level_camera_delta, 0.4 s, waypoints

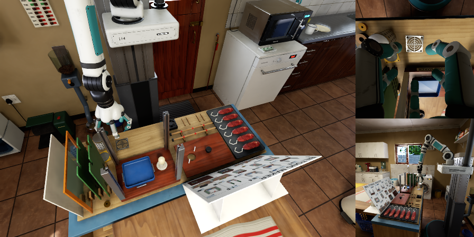R -247 605 454, 0 100 0, 82 0 -57, 76, tips 0 -49 147, 42 -14 147, 26 36 147, -26 36 147, -42 -14 147. Base. Camera 757, 3 76 65, 100 -4 0

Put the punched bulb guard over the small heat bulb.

R420505492500501500493t500504500i495502499m497496499r503496499l505502499 B500500500
